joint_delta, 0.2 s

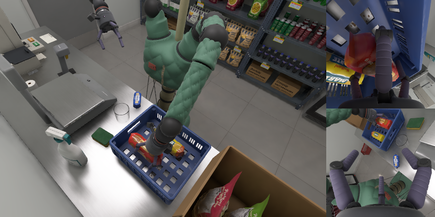R joints 0 -5 23 117 58 41 78, 456 -33 349, 29 79 -54, 85 -47 -22, 102. L joints 23 43 15 65 -1 38 61, 671 371 79, 28 -21 -94, 96 -3 29, 95. Torso joints 353. Camera 898 579 832, -51 -35 -79, -64 76 8

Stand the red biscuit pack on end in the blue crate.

L477461514526363458572475
